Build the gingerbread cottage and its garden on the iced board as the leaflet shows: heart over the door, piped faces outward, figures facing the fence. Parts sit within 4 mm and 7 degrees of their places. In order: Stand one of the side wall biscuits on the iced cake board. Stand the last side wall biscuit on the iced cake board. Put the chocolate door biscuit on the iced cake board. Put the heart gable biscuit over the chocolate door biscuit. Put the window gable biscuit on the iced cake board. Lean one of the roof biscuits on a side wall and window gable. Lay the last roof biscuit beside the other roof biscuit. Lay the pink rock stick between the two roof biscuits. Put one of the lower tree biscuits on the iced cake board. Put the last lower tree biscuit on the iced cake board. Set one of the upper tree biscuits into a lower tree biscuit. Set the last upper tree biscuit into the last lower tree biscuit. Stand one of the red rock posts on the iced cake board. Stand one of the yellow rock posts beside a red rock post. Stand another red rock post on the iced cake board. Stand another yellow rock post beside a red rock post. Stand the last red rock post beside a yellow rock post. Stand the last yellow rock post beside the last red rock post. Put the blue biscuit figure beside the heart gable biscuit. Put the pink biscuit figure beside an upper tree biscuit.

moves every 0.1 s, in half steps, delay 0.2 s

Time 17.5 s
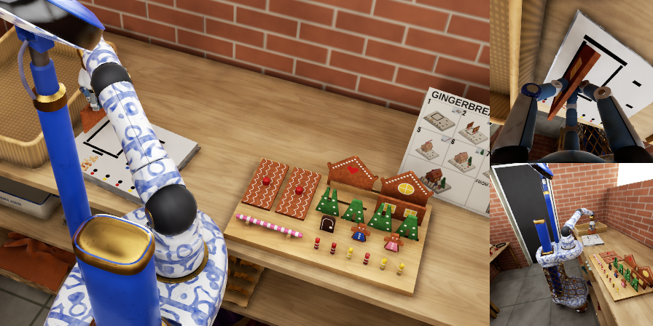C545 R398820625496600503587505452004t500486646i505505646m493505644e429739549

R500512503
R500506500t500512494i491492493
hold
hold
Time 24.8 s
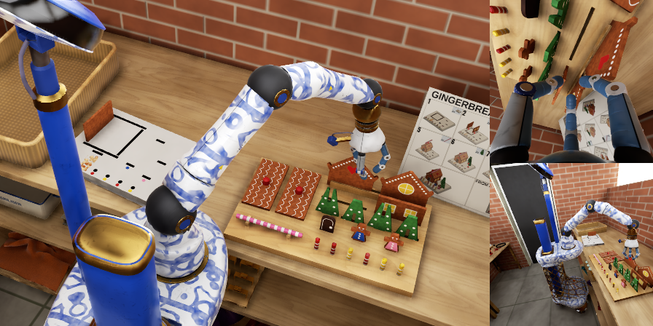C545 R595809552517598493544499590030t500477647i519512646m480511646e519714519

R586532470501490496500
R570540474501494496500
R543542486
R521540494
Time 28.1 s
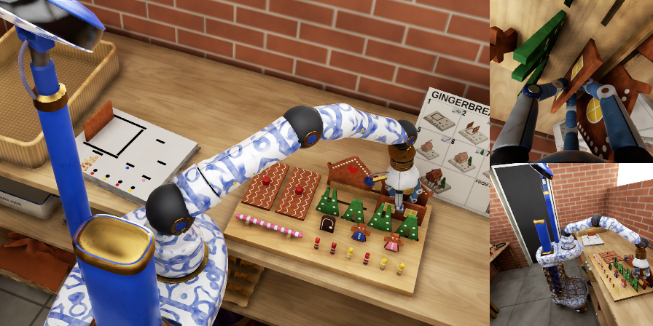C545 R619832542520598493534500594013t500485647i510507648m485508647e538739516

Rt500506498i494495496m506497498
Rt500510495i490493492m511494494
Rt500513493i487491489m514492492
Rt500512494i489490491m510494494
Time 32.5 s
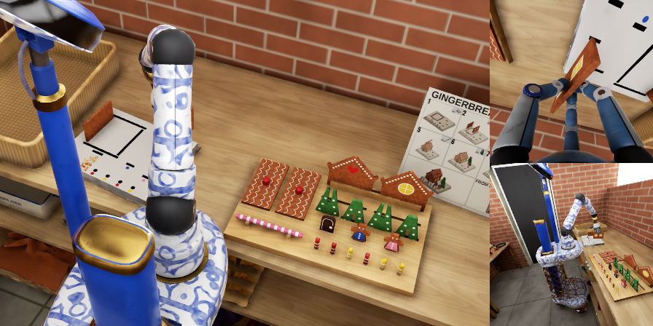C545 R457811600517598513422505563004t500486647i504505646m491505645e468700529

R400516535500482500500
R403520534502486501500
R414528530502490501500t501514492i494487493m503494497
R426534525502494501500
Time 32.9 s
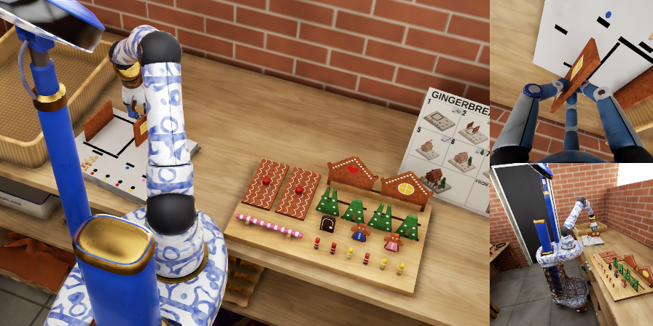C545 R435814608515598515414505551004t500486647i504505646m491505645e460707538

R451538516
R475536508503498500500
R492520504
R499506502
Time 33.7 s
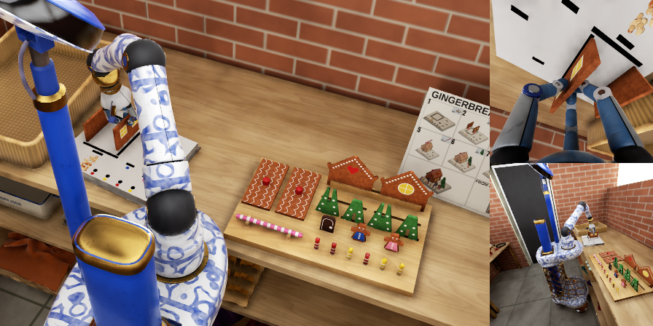C545 R421824613515597517412505547004t500486647i504505646m491505645e449718546

R501512496
R501512498
R500512500
R500512500
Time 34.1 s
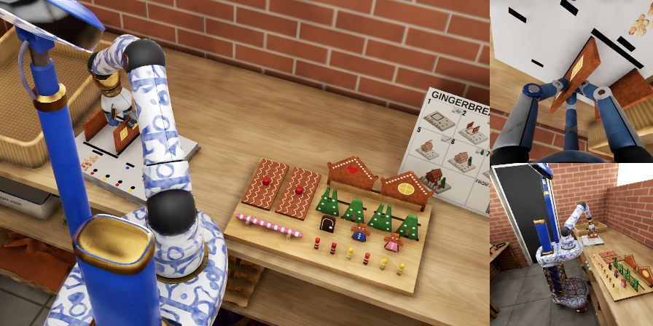C545 R421826612514597517412504548004t500486647i504505646m491505645e449718546

R500510500t501515493m502495498
R501508498
R501506498
R500502500
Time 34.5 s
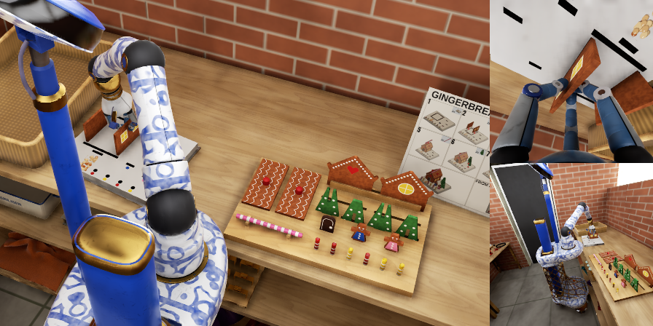C545 R421828612514597517412504548004t500486647i504505646m491505645e449719547

hold
hold
R500504500
R500510500
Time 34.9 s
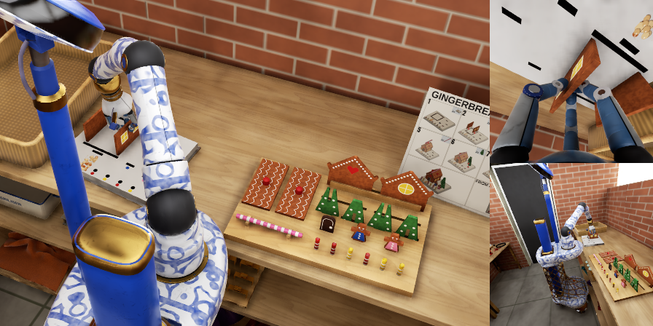C545 R421829612514597517412504548004t500486647i504505646m491505645e449720547

R500512500
R501512498t501511494i494493495m501496498
Rt500504498i498497498m501499499
R500502500t500499500i501500500m499500500
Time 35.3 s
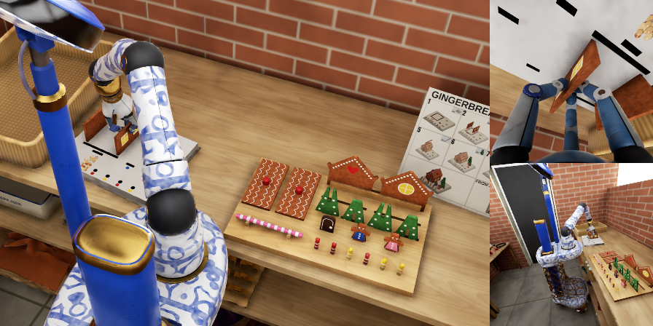C545 R421831612514597517412504548004t500486647i504505646m491505645e448721548

Rt500499500i502500500m499500500
Rt500498500i502500500m498501500
Rt500498500i503501500m497501500
Rt500495499i508503500m494503500
Rt500494499i512505500m493504501
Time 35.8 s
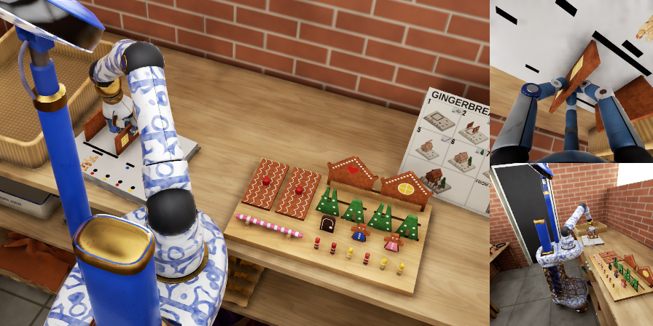C545 R421832612514597517412504548009t500483647i506506646m489506645e448721548

Rt500497500i510504501m495503502
hold
R500498500t500501500
R500490500
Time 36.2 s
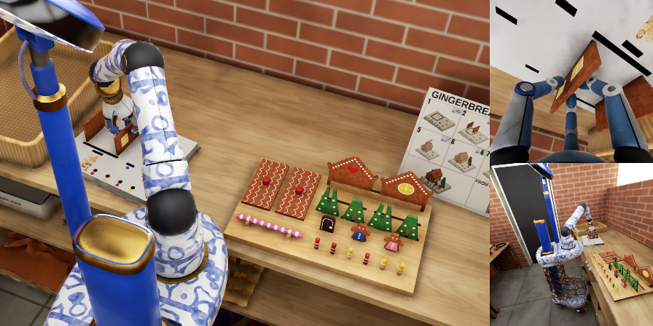C545 R421832612514597517412504548024t500478647i516510646m483510646e448721548

R500480500
R501470498
R501462498
R505448497
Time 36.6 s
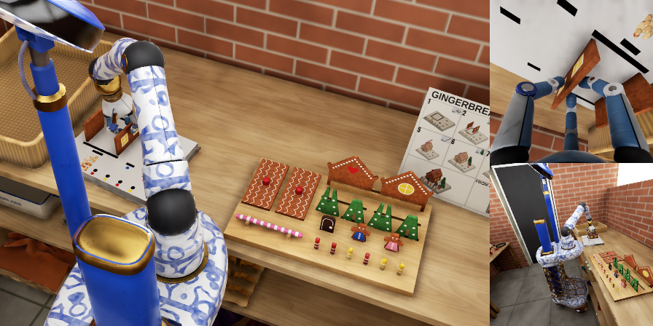C545 R421829612514597517412504548025t500479647i517511647m482510647e449720547

R518440491497502500500t500498500i503501500m498502500
R545442477497506500500
R571450463499512502500
R589466451499520502500
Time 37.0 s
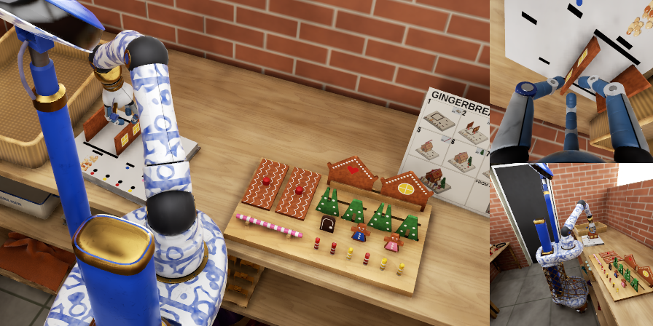C545 R424818611514598517413504549027t500478647i518511647m482511647e451714543

R597480447496524502500
R597492447495528503500
R600498447495530503500
R600500447495532503500
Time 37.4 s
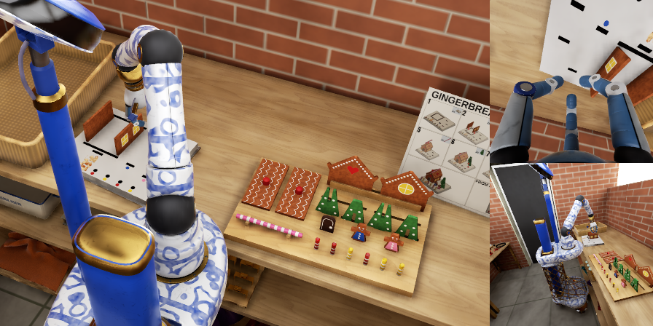C545 R443811600514598514421503561030t500477647i520512647m480512647e461703533

R598502446495532503500
R598504446495530503500
R597504447497530503500
R597504447497530503500
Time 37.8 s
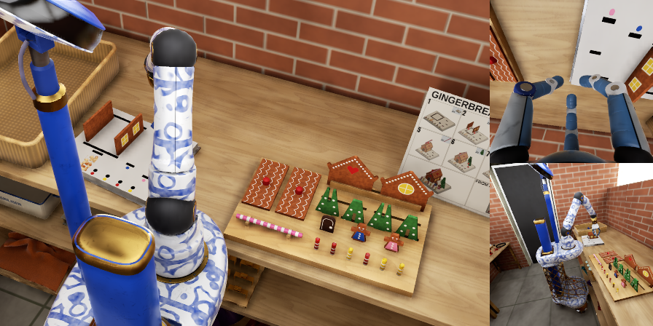C545 R464812588514599508437502578030t500477647i520512647m480512647e469696525

R597504447496530505500
R597504447496530505500
R597504447497530503500
R597502447499530504500
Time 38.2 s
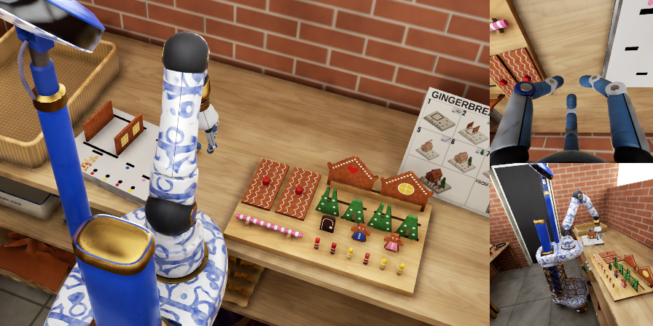C545 R485813576511599504456502590030t500477647i520512647m480512647e476693517

R597502447499530504500
R597504447499530504500
R597504447499530504500
R597504447499530504500
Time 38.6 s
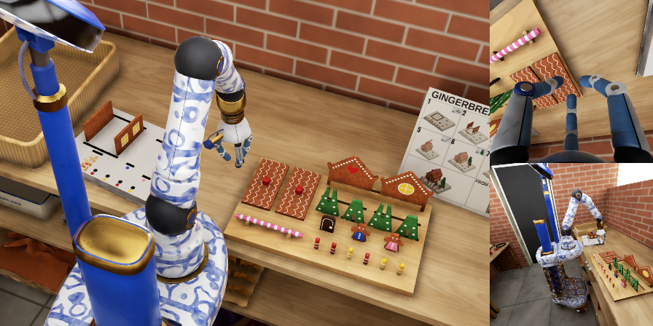C545 R506813564508600501478501597030t500477647i520512647m480512647e482691512

R596502449499530504500
R596504449500530503500
R597504447500530503500
R596504449502530504500
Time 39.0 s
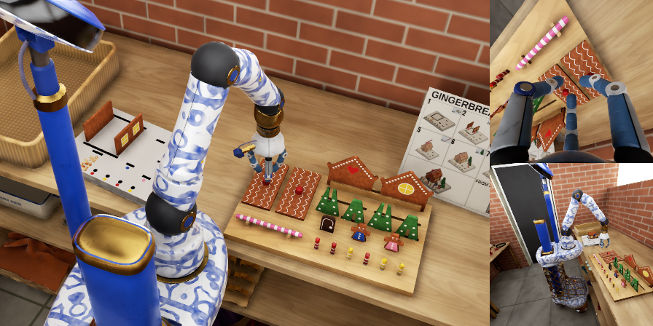C545 R528814553504600500500500600030t500477647i520512647m480512647e490692508

R596508449502530504500
R597512447500528503500
R596518449502524501500
R586524454502516501500
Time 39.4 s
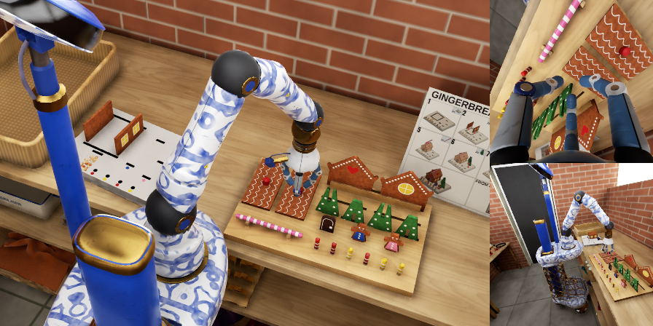C545 R549816541500600500523500597030t500477647i520512647m480512647e501695506

R573530461500510500500
R550536474
R524536486
R508522496
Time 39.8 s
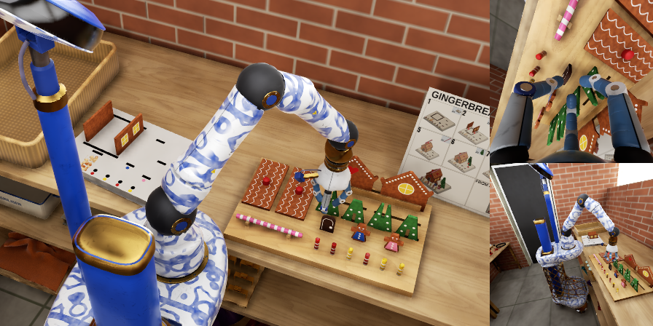C545 R566822531499600500534500594030t500477647i520512647m480512647e513702505

hold
R500500500501500498500
hold
hold
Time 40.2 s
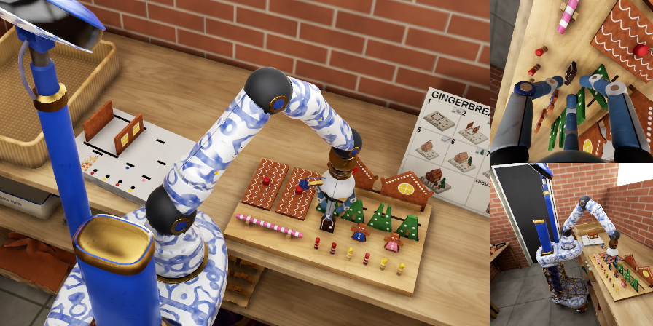C545 R568826530499600500533500594030t500477647i520512647m480512647e517705506

R499504504498500499500
R499508504500500497500
R499518504
R499526502
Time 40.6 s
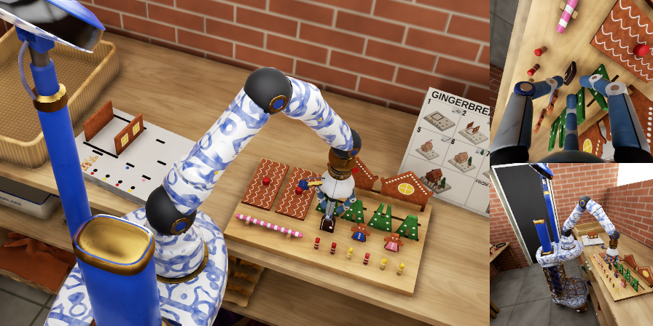C545 R568826531500600500533499594030t500477647i520512647m480512647e517705506

R500532500
R498530499
R500524500
R500516500
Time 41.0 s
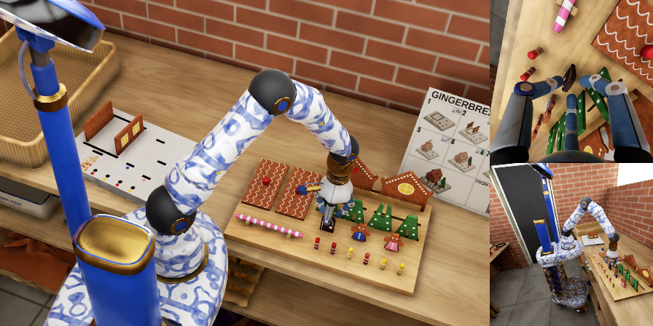C545 R568832531501600501533499594030t500477647i520512647m480512647e519707507

hold
hold
Rt500503500i497499500m502498500
R500500500t500505500i496497500m504497500
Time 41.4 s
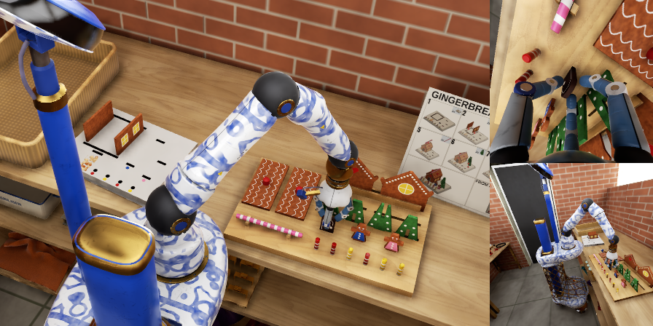C545 R568835531501600501533499594030t500477647i520512647m480512647e521709508

Rt500505500i496497500m504497500
Rt500505500i496497500m504497500
Rt500505500i495498500m505497500
Rt500505500i495498500
Rt500505500i495497500m505498500
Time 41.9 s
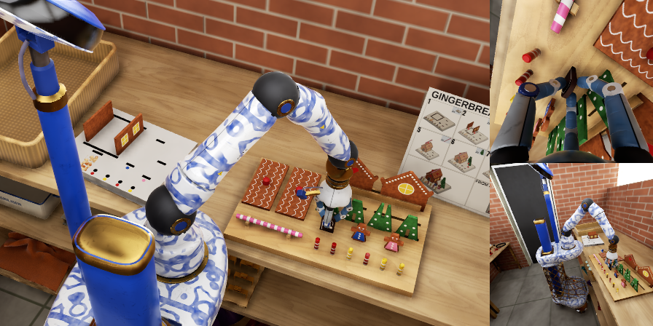C545 R568835531501600501533499594020t500483647i516509647m484509647e521709508

Rt500500499i495497500m501500500
Rt500499499i495496499
Ri494496499
Rt500503499i497497498m504497498
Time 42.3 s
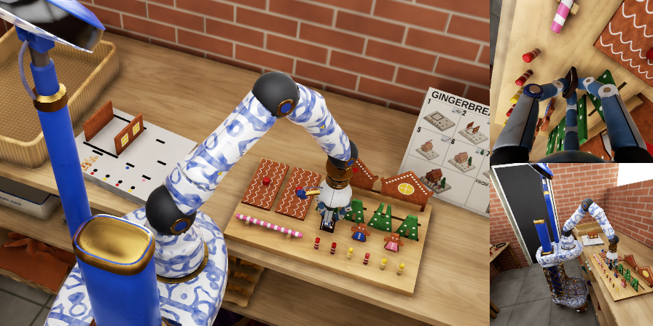C545 R568835531501600501533499594012t500486647i512508648m488508647e521709508

Rt500509497i494495496m509494496
Rt500513495i490493493m513492493
Rt500513494i489492492m512492493
R500498500i490491493m509492494
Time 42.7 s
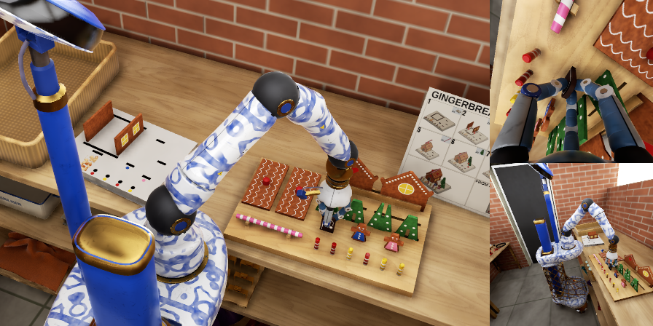C545 R568835531501600501533499594008t500485647i508506647m490506646e521709508

R499492502m508492494
R499484502i491490493m507492494
R500474500
R497468500
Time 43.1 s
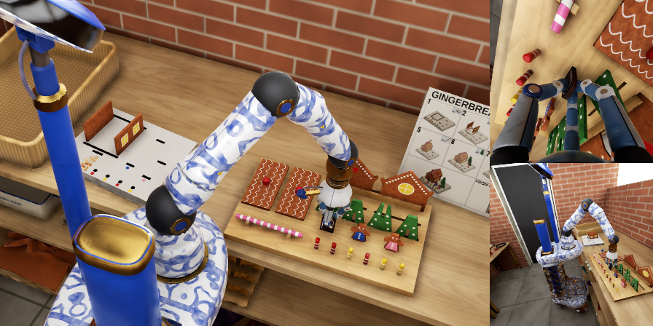C545 R568835531501600501534499594004t500487646i506506646m494506645e521709508

R482464506
R465462515i492490494m506491495
R441462525
R421466531497502500500
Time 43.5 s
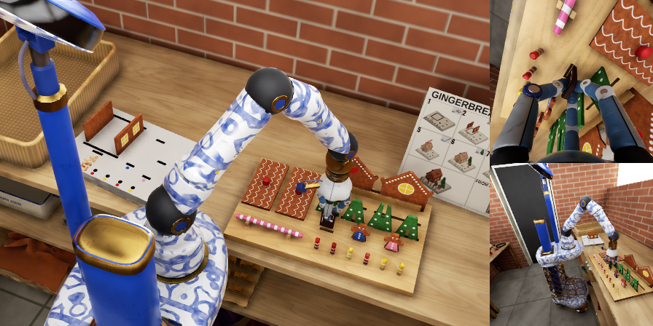C545 R566828531501600501534499594004t500487646i506505646m494505645e517705507

R409470536
R403476540499502502500i493490494m506491495
R402482539499502502500
R400484540499504502500
